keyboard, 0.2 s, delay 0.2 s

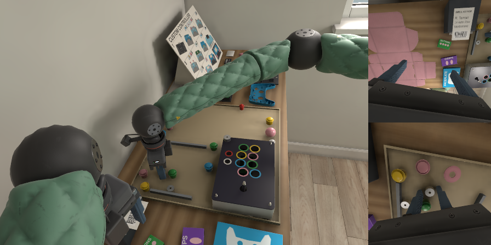R -142 626 508, 0 100 0, -11 0 99, 35. L -158 404 177, 0 100 0, 53 0 85, 110. Base. Camera 1447, -7 65 76, 99 11 0

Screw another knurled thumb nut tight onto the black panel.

R> a1 x35
